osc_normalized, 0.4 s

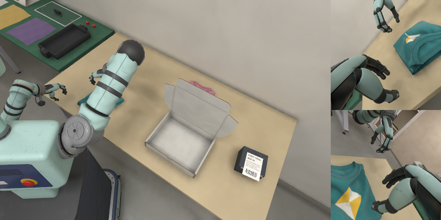R 485 -170 922, 3 15 -99, 16 97 16, 42, tips 13 12 105, 18 67 105, 4 67 105. L 417 21 904, 10 -6 -99, -82 57 -11, 36, tips 12 -15 104, 18 -64 105, 3 -64 105. Base. Camera -227 -455 1745, 55 -7 -84, -5 -100 5

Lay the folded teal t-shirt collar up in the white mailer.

[0.102, -0.184, -0.084, 0.002, 0.006, 0.437, -0.05, 0.000, 0.000, 0.000, 0.000, 0.000, 0.000, 0.000, 0.000, 0.000, -0.079, -0.330, -0.071, 0.012, 0.016, -0.094, 0.10, 0.000, 0.000, 0.000, 0.000, 0.000, 0.000, 0.000, 0.000, 0.000, 0.000, 0.000, 0.000]
